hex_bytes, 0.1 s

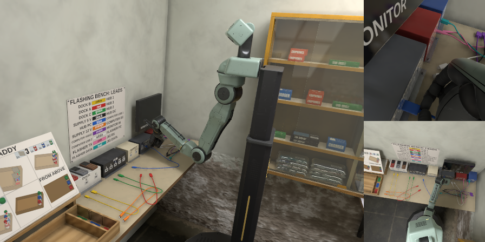R -163 782 1726, -43 90 -5, 44 25 86, 0, tips 22 45 129, 26 63 131, 8 54 76, -14 52 68. Base. Camera 817, 2 31 95, 100 -7 0

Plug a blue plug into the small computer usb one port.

800800800800800800FFF8008008008008008008008008008008008007FC8007FF
